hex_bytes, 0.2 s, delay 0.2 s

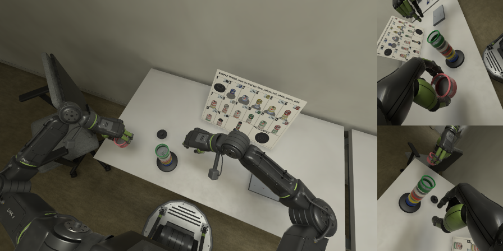R 11 640 207, -13 99 6, -88 -14 45, 10, tips 15 29 124, 15 66 126, 6 42 73, -10 40 65, -22 40 58. L -297 686 264, -1 100 1, -100 -1 7, 50, tips 15 -16 124, 25 -80 125, 6 -80 125, -10 -41 59, -21 -40 53. Base. Camera 877, 0 90 44, 100 0 0

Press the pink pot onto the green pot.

67966E8CA8167C19CCE3F8008008008008008008008008008008008008037F980D82E61569480780291FA318008158068017EB801800800800800800800800800800800800800
